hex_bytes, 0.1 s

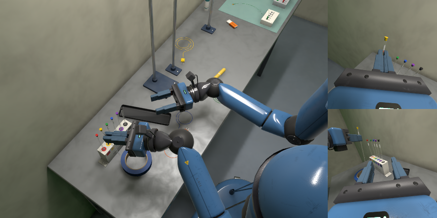R -32 809 542, -95 2 -32, -32 0 95, 50. L -174 744 378, -97 19 16, 17 1 99, 4. Base. Camera 946, -1 84 54, 100 1 0

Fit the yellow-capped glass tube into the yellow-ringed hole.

8008008008008008007748758738527E18AD7FAF02800800800
